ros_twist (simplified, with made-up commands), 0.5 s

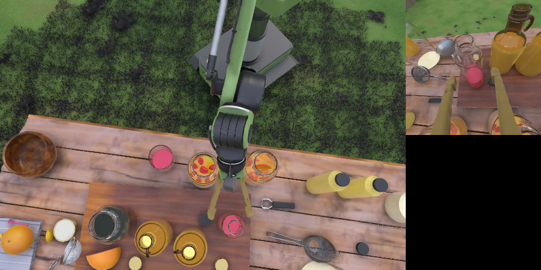R 798 682 175, 40 59 -70, 83 -55 2, 88. Camera 853 628 959, -16 -21 -97, -80 60 0

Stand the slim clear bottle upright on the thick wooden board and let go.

twist: {linear: {x: -0.084, y: -0.132, z: 0.123}, angular: {x: 0.00, y: 0.00, z: 0.00}}
gripper: {position: 0.088}
